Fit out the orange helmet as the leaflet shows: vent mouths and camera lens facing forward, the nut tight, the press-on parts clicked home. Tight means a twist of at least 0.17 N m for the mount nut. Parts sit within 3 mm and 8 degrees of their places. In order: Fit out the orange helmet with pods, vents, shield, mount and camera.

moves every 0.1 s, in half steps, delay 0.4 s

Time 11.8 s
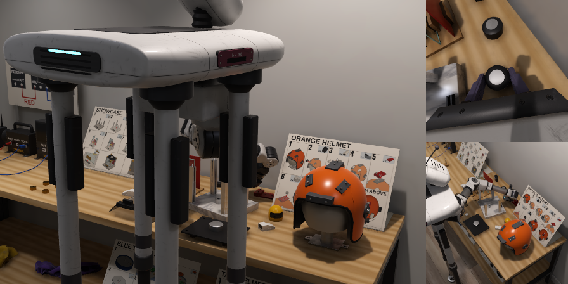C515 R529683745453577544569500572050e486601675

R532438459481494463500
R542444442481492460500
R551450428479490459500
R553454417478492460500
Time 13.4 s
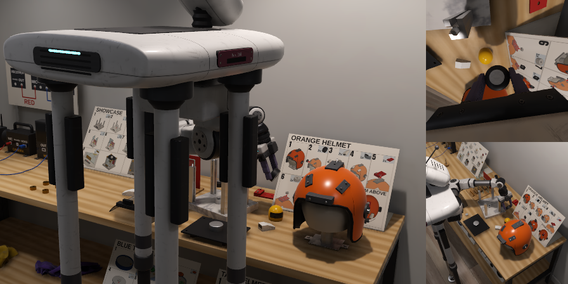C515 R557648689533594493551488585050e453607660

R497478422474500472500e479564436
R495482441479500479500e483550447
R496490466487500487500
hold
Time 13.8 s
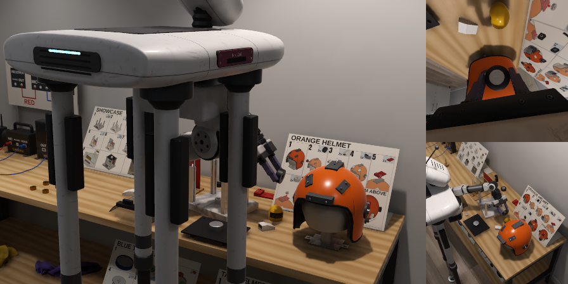C515 R559642665558577472548495587050e446622649

hold
hold
R504514498
R508530496
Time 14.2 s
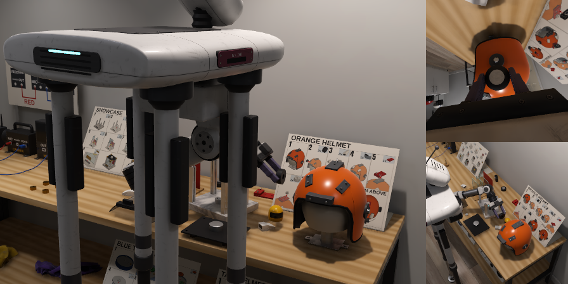C515 R558638654567564464547500588050e442632638

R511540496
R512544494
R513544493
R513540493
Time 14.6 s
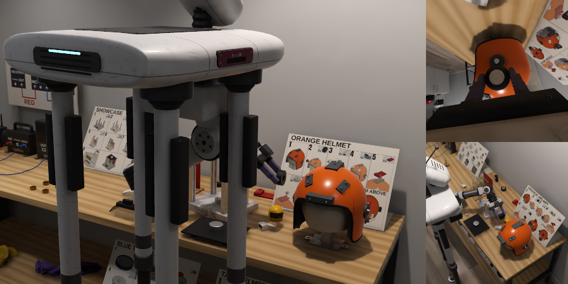C515 R559641654567564463548500588050e442633638

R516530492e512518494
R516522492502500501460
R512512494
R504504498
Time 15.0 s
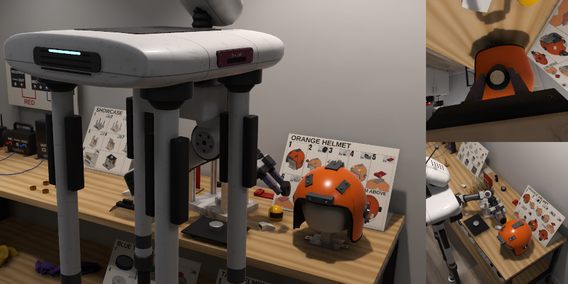C515 R562650653567564463548500588040e444636635

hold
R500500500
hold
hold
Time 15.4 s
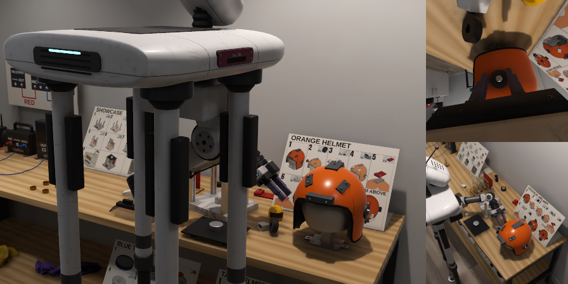C515 R564654651567565464548500588032e446639635

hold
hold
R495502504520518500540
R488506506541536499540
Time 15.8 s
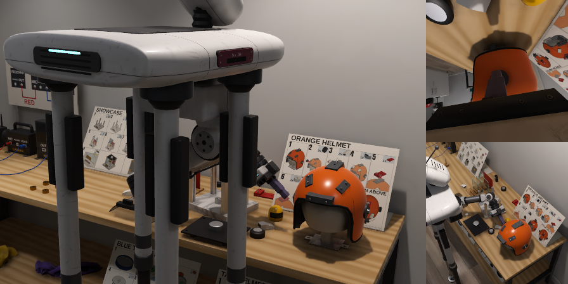C515 R564654651567565464548500588000e446639635

R485508506550546501540
R484508508547548501540
R484508508543550503540
R484506508542550505540e507468533
R483506509539552505500e510468533
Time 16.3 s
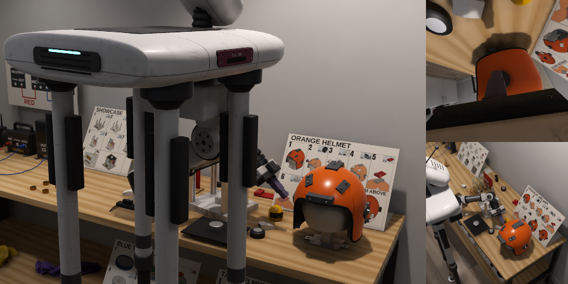C515 R563654652562570465559487580005e446636638

R483508509536554505500e511466531
R483508509535556507500
R481508508534556506500
R482508507532558507500
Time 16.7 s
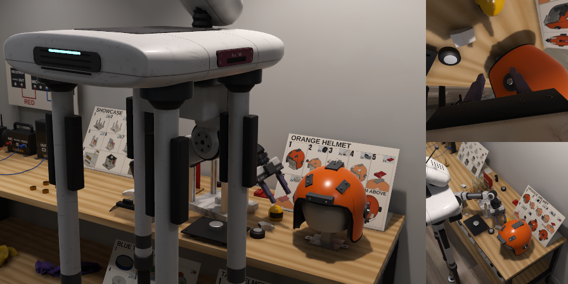C515 R560656653551580469580469551055e446629645

R483508509531558506500
R484506511530560508500
R483506509527560508500e511470521
R484506508527560508500
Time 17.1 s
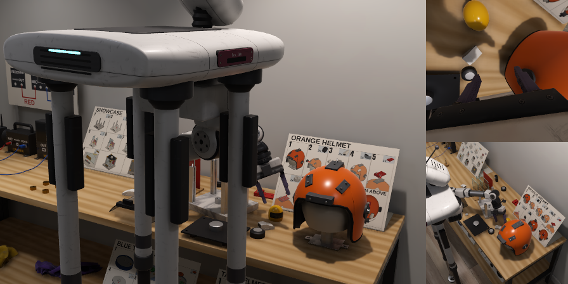C515 R556657656534591475593464499073e448621651

R484506508525562510500
R484504508523562510500
R484504508521562511500
R484504508517562513500
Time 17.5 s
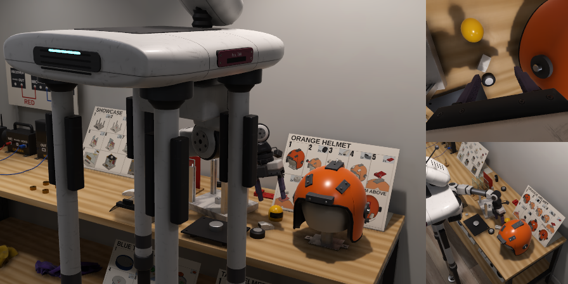C515 R553659658522596483586473457073e451614656

R484504508515558517500e520468520
R489502504510538510500
hold
hold
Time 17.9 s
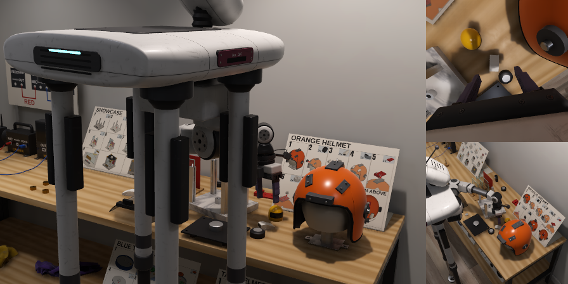C515 R549660660508600494554491416073e453606661

hold
B496500500
B483498500
B468496500
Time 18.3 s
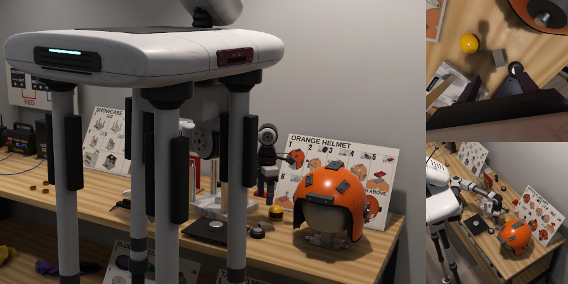C515 R547660661500600501528501404073e456601663

R498496496500500500500 B458495500
B458496500
B468497500
B484499500
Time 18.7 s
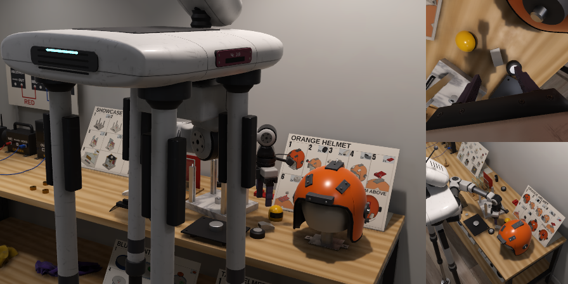C515 R545661657500600500528500404073e454601661

hold
hold
hold
hold
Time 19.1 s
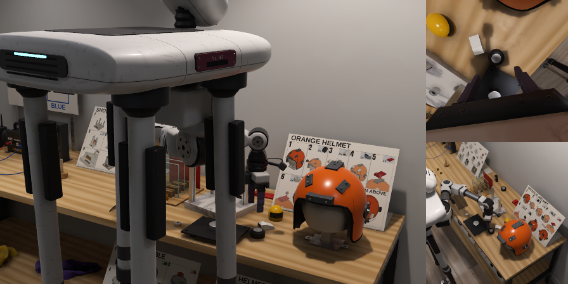C515 R537660642500600500528500404073e447601646

hold
R500500500
hold
hold
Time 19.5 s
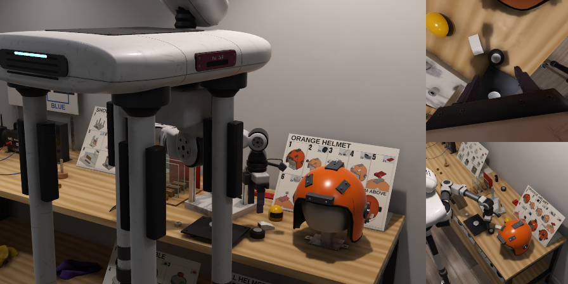C515 R537661643500600500528500404073e446601646

R506518512503500492500
R510538526506500482500
R510550533510498475500
R510550533513498467500
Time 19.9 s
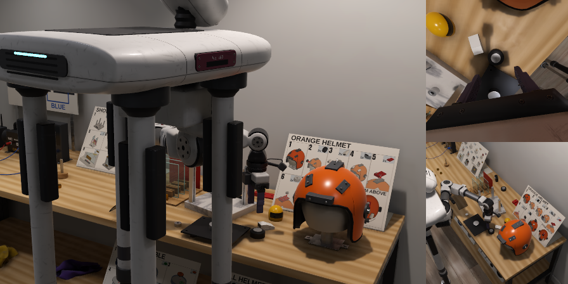C515 R537660643500600500528500404073e446601646

R507540520513500460500
R502524507513502457500
R496508492513502457500
R492500481513500457500
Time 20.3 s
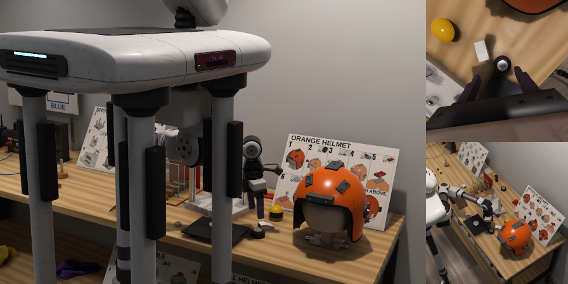C515 R539669648514599505529501404073e441607641

R489494471512500459500
R488490470511500463500
R492492481506500476500e469516423
R498498493502500491500
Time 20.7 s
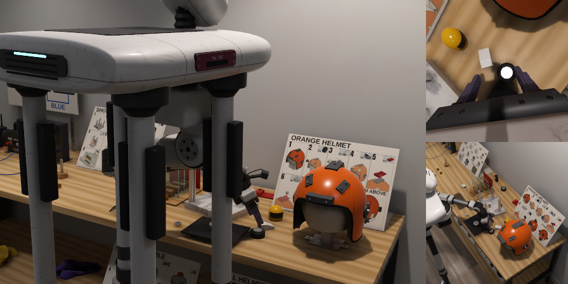C515 R539673649543589514528501404073e427617624

hold
hold
R498514496
R498528493
